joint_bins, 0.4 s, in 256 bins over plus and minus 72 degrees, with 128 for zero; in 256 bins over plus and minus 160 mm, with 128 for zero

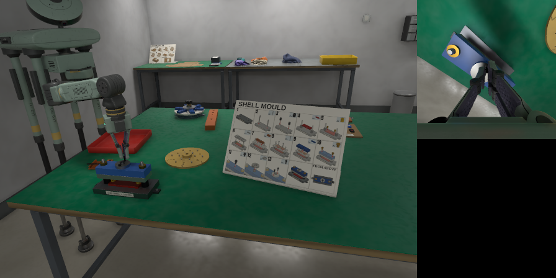R joints 52 97 -84 56 -87 99 -146, 830 -259 140, -1 0 -100, 48 88 0, 4. Torso joints 609. Base. Camera 1608 -820 552, -53 76 -38, 83 56 -5

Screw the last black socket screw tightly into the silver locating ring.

128 127 127 129 127 127 129 0 128 128 128 128
